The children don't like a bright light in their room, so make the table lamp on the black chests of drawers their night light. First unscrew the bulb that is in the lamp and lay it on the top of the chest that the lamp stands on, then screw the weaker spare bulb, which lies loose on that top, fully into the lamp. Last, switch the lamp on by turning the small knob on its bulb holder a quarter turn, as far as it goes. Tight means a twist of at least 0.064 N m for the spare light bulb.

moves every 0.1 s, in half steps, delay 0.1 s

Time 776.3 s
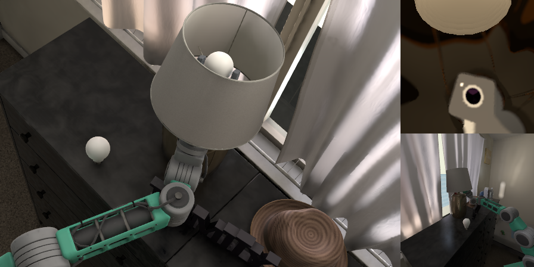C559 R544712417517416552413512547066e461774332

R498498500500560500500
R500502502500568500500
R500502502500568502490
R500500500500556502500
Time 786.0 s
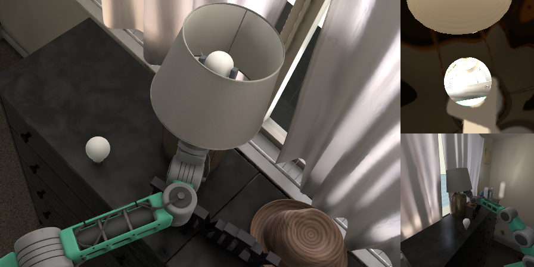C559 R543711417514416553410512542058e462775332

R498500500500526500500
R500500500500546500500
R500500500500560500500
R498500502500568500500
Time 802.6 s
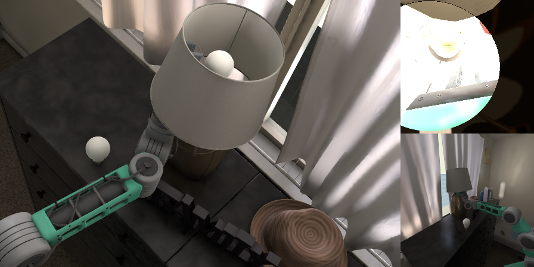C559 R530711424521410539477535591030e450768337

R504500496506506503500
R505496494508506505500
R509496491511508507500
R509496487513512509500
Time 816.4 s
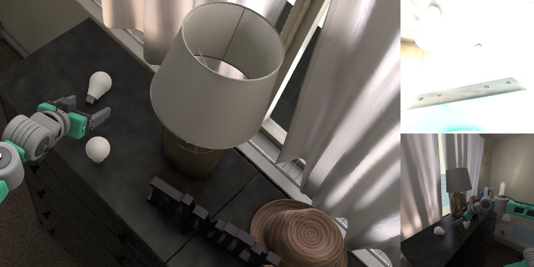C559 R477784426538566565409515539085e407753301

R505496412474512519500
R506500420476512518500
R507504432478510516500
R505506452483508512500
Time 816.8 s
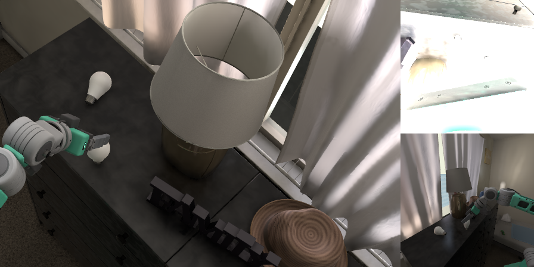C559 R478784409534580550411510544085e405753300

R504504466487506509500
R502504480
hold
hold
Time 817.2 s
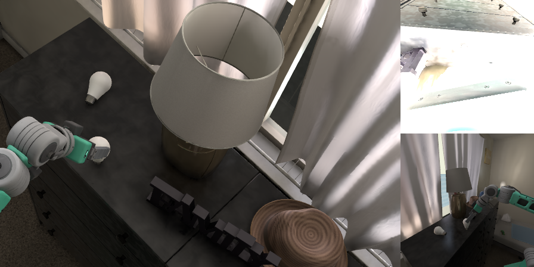C559 R478784404532584545412509546085e405753301

hold
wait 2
R506510505500502500497
R513524509500502500494
R517532514500502500500
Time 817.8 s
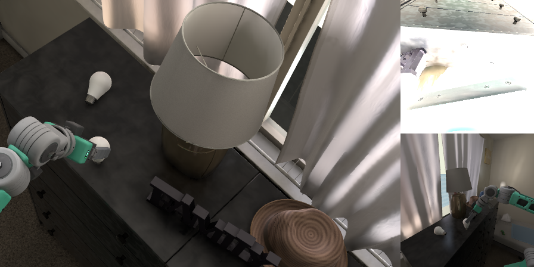C559 R480787405532584544412509546082e406753302

R519534514500502500492
R517532514
R515530514500500500496
R511526511
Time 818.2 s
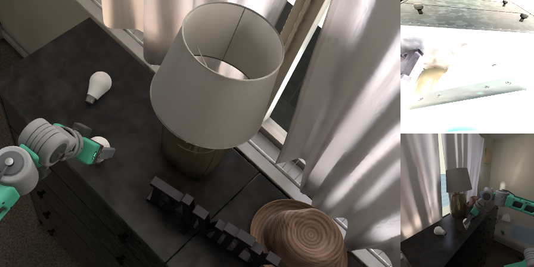C559 R483794408532584544412509547070e407753304

R509520511
R505512507
hold
hold
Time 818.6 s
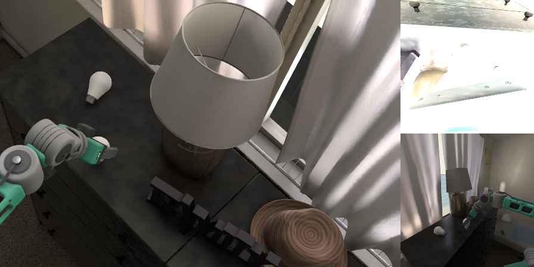C559 R484797410532584544412509547070e408753305

R500498500500500500486
hold
hold
hold
hold
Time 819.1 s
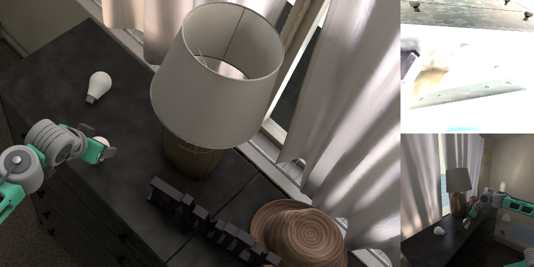C559 R484796410532584544412509547058e408753305

hold
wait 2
R505498507493500505500
R512498515487500509500
R518500524483500512500
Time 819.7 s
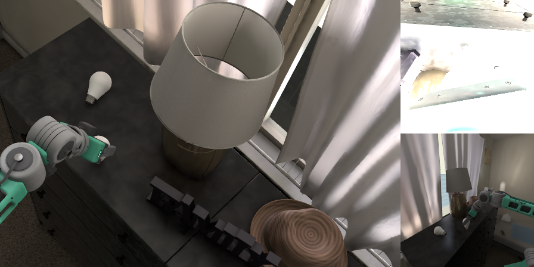C559 R486796411530587540412509547058e412752310

R519500528480500516500
R519500528478500516500
R521504526478500514500
R517506526485500512500
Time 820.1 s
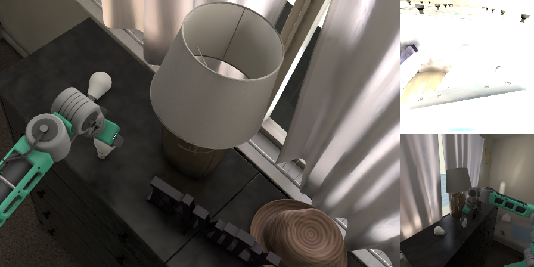C559 R490796417519595526411506546058e423755326

R517506526491500509500
R521508526498500502500
R521510528507500495500
R518508524518500486497
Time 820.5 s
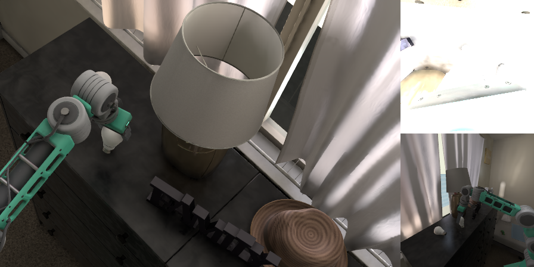C559 R494798423517596524411505545058e429758334

R516508520524500480500
R512508515528500479500
R509508513529500477500
R509508511529500477500
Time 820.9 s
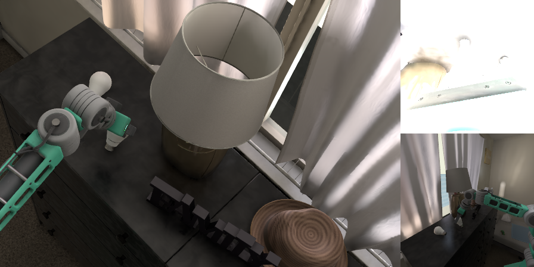C559 R497799427530586541412509547058e422754324

R507508511529500477500
R507508509528500479500
R507508509529500477500
R507508509529500477500
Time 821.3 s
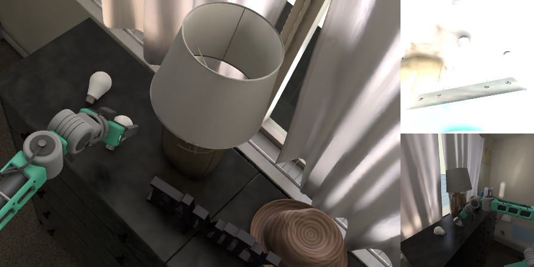C559 R499800429543570557414513549058e415753314

R507508509529500477500
R507508509529500477500
R507510509527500477500
R507512511526500479500
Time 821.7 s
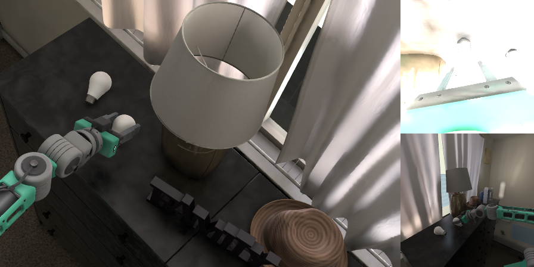C559 R500802431553549569416517552058e411754309

R507514511524500480500
R507518511518500486500
R507520509511500491500
R505516507
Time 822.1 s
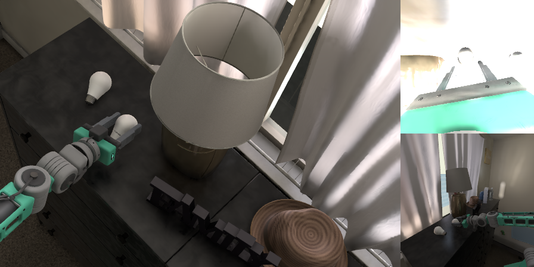C559 R501805433558534574418519555058e411755309

hold
hold
R500504500500500500494
hold
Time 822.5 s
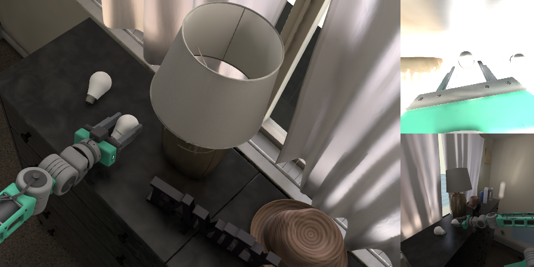C559 R502806433558532575418519555058e411755310

hold
R500504500498500502500
R500502500
R500488498
R498472496
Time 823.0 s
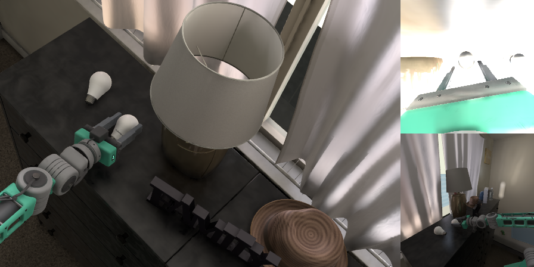C559 R502806433558533575418519555057e411755309

R496462496
R496468498
R500480500
hold
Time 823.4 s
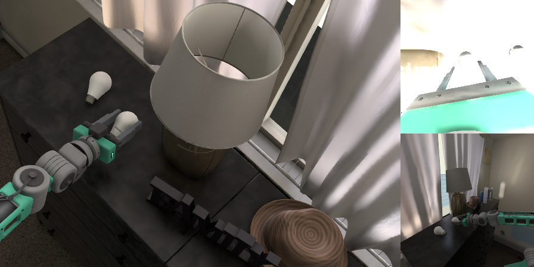C559 R501800433558533575418519555057e410755308

hold
hold
R496482496
R493462489
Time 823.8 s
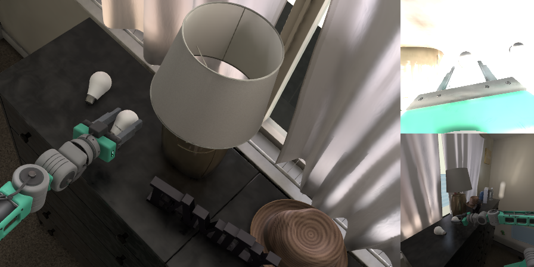C559 R501799432558533575418519555057e410755307

R486444478507498493500
R483436470514496485500
R485430470520496480500
R489422475522496478500
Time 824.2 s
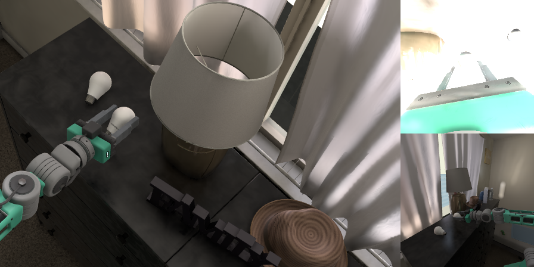C559 R498784427559521578419522555057e404755299

R494412483523496476500
R501400488523498476500
R515404490523496476500
R534416485521494474500
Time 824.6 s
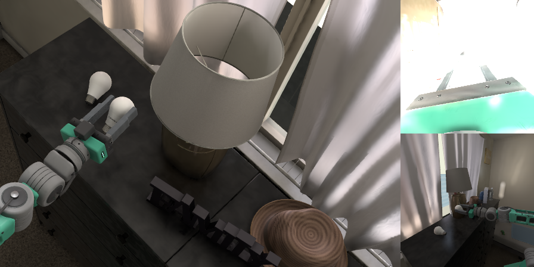C559 R498765424558498581422526557057e400756296

R552434479519492474500
R563450474519492474500
R563454474519492474500
R557454478519494476500
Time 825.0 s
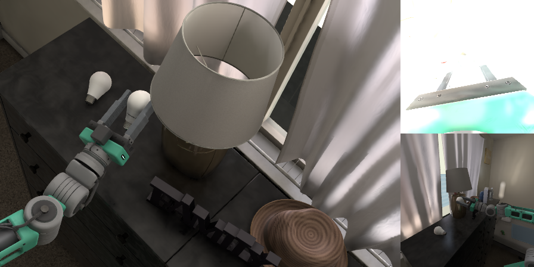C559 R510752419552477583424533556057e405755305

R550456483518494478500
R545458489520494480500
R541458494520496482500
R536460500518496484500
